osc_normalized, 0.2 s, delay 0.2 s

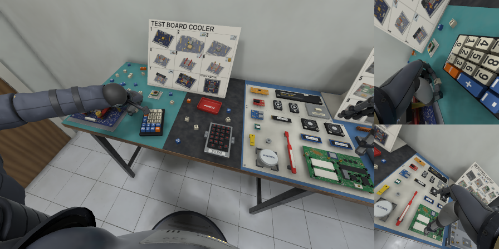R 401 -370 1038, 1 0 -100, 99 -17 1, 96, tips 15 -12 123, 21 106 124, 4 106 125, -13 107 122, -28 104 102. L 546 324 851, 6 34 -94, -99 17 0, 5, tips 18 -32 106, 18 -60 108, 6 -43 74, -10 -40 66, -22 -39 60. Base. Camera 125 12 1333, 61 10 -78, 16 -99 0

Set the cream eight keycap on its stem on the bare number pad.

[0.000, 0.000, 0.000, 0.000, 0.000, 0.000, -1.00, 0.000, 0.000, 0.000, 0.000, 0.000, 0.000, 0.000, 0.000, 0.000, 0.000, 0.000, 0.000, 0.000, 0.000, 0.000, -0.001, 0.000, 0.029, 0.000, 0.000, 0.000, 1.00, 0.000, -0.014, -0.002, 0.001, 0.015, 0.003, 0.000, 0.000, -0.006, 0.000, 0.000, -0.006, 0.001, 0.000, -0.009, 0.000, 0.000, 0.000]
